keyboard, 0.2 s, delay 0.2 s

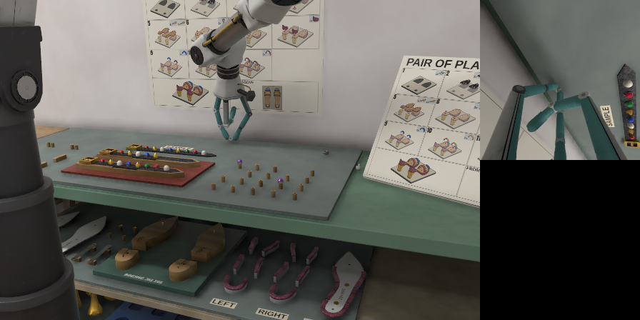R -37 331 1273, -1 94 35, -97 8 -24, 33, tips 0 -11 200, -38 -22 123, -11 7 200. Base. Camera 361, -1 30 95, 100 3 0

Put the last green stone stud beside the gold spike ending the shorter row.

> d1 s20 k2 e20 l4 x15
